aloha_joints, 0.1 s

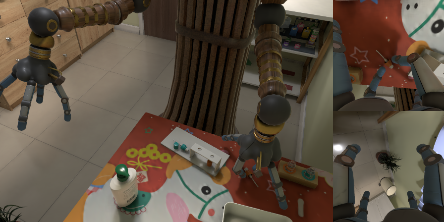R joints 2 4 3 99 0 -73 45, 707 -300 199, 50 -5 -87, 54 -76 35, 195, tips 0 -110 179, 110 0 179, 0 109 179, -110 0 179. L joints 0 -8 18 93 2 -85 129, 451 381 28, 0 0 -100, 83 -56 0, 33, tips 0 26 179, 146 0 158, 0 -26 179, -146 0 158. Torso joints 598. Base. Camera 1004 375 762, -63 -36 -69, -50 87 0
[-0.001, -0.132, 0.309, 1.616, 0.035, -1.488, 2.243, 0.17, 0.000, 0.026, 0.179, 0.146, 0.000, 0.158, 0.000, -0.026, 0.179, -0.146, 0.000, 0.158, 0.038, 0.075, 0.059, 1.724, -0.004, -1.276, 0.781, 1.00, 0.000, -0.110, 0.179, 0.110, 0.000, 0.179, 0.000, 0.109, 0.179, -0.110, 0.000, 0.179, 0.598, 0.000, 0.000, 0.000]

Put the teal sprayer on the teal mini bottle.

[-0.013, -0.142, 0.312, 1.686, 0.039, -1.549, 2.116, 0.16, 0.000, 0.025, 0.179, 0.145, 0.000, 0.158, 0.000, -0.026, 0.179, -0.146, 0.000, 0.158, 0.038, 0.075, 0.059, 1.725, -0.004, -1.275, 0.781, 1.00, 0.000, -0.110, 0.179, 0.110, 0.000, 0.179, 0.000, 0.109, 0.179, -0.110, 0.000, 0.179, 0.598, 0.000, 0.000, 0.000]
